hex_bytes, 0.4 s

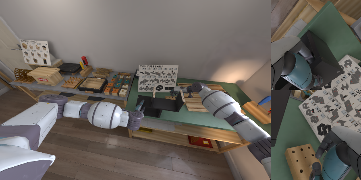R 393 690 588, -4 100 4, -63 -6 78, 3, tips 24 41 133, 27 76 136, 9 54 93. L 62 617 460, 40 0 92, 0 -100 0, 10, tips 22 -39 154, 31 -69 155, 5 -70 155. Base. Camera 756, 0 71 71, 100 0 0

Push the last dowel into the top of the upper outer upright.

7FB7FB8958007FC81DF89800800800800800800800800800800800800800800800FFF800800800800800800800800800800800800
